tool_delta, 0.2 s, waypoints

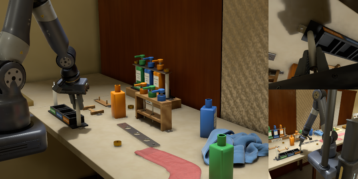R -235 464 1629, 10 94 33, -96 0 28, 16. Base. Camera 549, -1 24 97, 100 3 0

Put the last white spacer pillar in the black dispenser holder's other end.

R500499500500500500518 B500500500
